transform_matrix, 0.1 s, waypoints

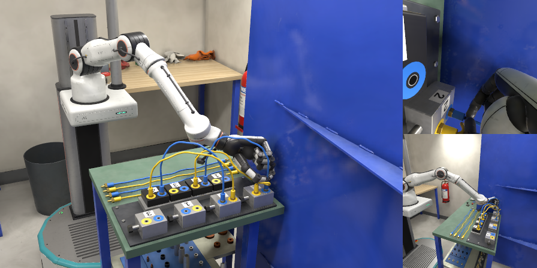R 885 416 98, 87 18 -47, -21 98 -1, 0, tips 23 55 156, 27 74 157, 9 64 89, -14 61 79, -31 60 72. Base. Camera 1834 -303 787, -82 40 -41, 43 90 2
matrix: -0.454 -0.209 0.866 0.885 -0.106 0.978 0.181 0.416 -0.884 -0.009 -0.466 0.098; gripper: 0.000; thumb: 0.023 0.055 0.156; index: 0.027 0.074 0.157; middle: 0.009 0.064 0.089; ring: -0.014 0.061 0.079; little: -0.031 0.060 0.072
base: 0.000 0.000 0.000

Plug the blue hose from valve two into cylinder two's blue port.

matrix: -0.458 -0.215 0.863 0.884 -0.092 0.977 0.195 0.415 -0.884 0.010 -0.467 0.095; thumb: 0.029 0.082 0.140; index: 0.032 0.050 0.141; middle: 0.009 0.063 0.090; little: -0.030 0.059 0.072
